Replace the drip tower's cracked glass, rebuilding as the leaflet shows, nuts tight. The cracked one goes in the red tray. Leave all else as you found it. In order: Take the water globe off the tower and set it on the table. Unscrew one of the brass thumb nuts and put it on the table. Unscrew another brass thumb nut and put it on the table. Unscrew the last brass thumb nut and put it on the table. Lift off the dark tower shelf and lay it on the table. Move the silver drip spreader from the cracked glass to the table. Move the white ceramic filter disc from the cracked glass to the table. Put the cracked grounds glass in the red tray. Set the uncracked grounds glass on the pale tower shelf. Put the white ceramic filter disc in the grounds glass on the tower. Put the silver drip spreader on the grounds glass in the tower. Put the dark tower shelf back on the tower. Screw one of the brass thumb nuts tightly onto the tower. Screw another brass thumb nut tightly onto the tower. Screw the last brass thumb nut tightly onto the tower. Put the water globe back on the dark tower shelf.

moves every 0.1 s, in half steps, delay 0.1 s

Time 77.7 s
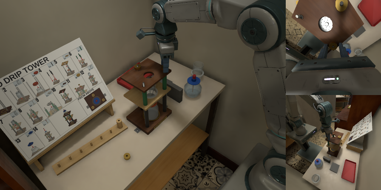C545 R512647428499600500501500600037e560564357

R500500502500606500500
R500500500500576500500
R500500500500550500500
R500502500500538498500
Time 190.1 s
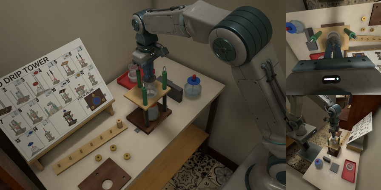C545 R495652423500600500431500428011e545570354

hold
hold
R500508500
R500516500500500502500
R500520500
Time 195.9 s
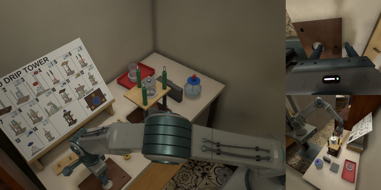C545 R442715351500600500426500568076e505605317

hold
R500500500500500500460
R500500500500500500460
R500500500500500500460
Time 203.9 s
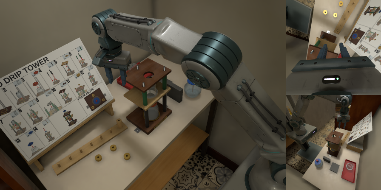C545 R465645404500600500403500524041e530577344

R454590441500450502500
R458596447500452500500
R461598449500454500500
R461598451500454500500
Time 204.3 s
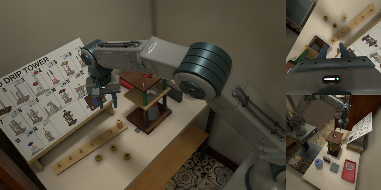C545 R456663392500600500401500489041e525581341

R461598449500454502500
R461598451500452502500
R461600451500452500500
R461598451500454500500
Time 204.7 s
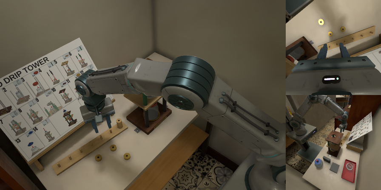C545 R448684381500600500410500456041e518588340

R463596452500456502500e461552492
R466586458500460502500
R475564469500470500500
R484542480500480500500
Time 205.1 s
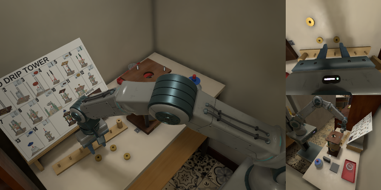C545 R441702372500600500427500432041e510598338

R493520489500490502500
hold
R500498500
hold
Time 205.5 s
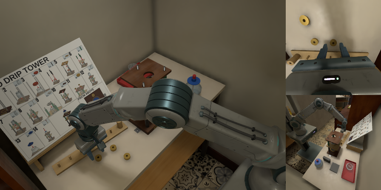C545 R439706370500600500432500427041e508602338

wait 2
R500510500500496500500
R500522502500490500500
R498532502500488498500
R498534502500490500500
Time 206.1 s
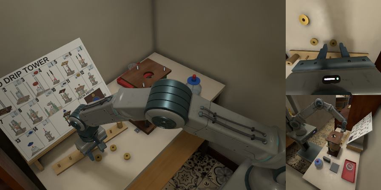C545 R439708370500600500434500425041e508603339

R500530500
R502522502500498500500
R500512502
R500504500
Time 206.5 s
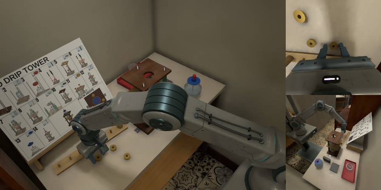C545 R439714370500600500437500422041e506606340

hold
hold
R500500500500500500460
hold
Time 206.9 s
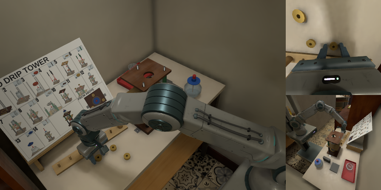C545 R439715370500600500437500422041e506606340

hold
hold
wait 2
R500486500
R500468502500498500500
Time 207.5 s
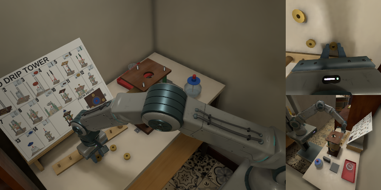C545 R439715370500600500437500422026e506606340

R505440507500490500500
R512420515500476500500
R523406531500450500500
R533406544500424500500
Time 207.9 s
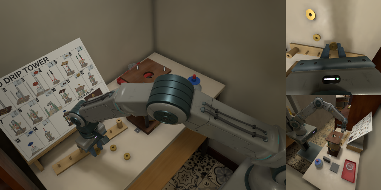C545 R441702372500600500447500415026e509600340

R540408555500410500500
R542410557500406500500
R542410555500406500500
R542412555500406500500
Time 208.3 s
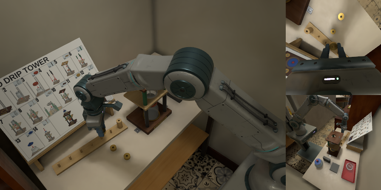C545 R448683383500600500507500400026e520589348

R542410557500404500500e551460530
R542410557500404500500e549466528
R542410555500404500500
R542412555500404500500
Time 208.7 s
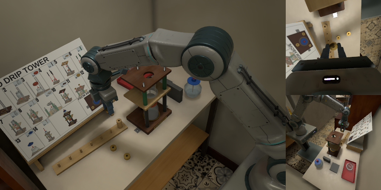C545 R457665395500600501567500426026e531580355

R542412557500404502500
R542414557500404500500
R545418561500402500500
R547424566500400500500
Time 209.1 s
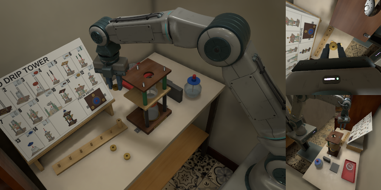C545 R465647406500600501599500484026e540576361

R554438572500400500500
R554454572500404500500
R544474557500426500500
R530490540500452500500
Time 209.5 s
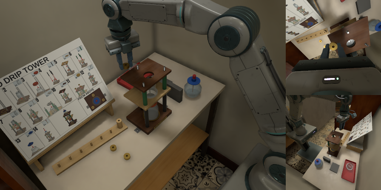C545 R476635421500600500587500550026e548575369

R519498526500468500500
R519500526500472500500
R519502526500472500500e515506524
R519502526500472500500e533516548
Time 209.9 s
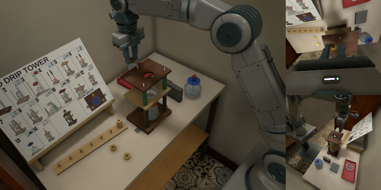C545 R480635426500600500574500567026e550576373

R519500526500472500500e549528570
R519498526500476500500e552536576
R514496518500486500500e533526550
hold
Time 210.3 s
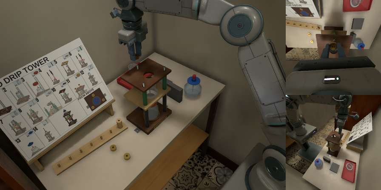C545 R484635432500600500559500581026e559581385

hold
hold
hold
hold
hold
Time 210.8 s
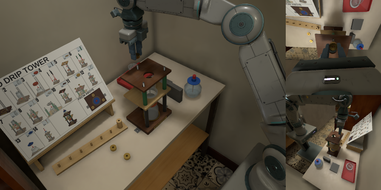C545 R484635433500600500558500581026e560582387

hold
R500506500
R500516498
R500528498500498500500
R500534498
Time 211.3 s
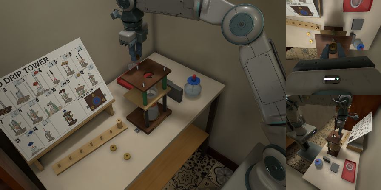C545 R484637432500600500558500581026e560582387

R502530500
R502522500
R500512500
hold
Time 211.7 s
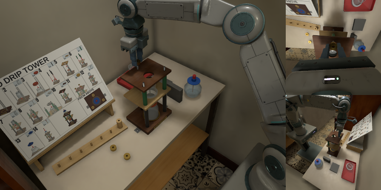C545 R484643432500600500557500582026e561583388

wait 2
R502502498
R502508498
R500512498
R500516500
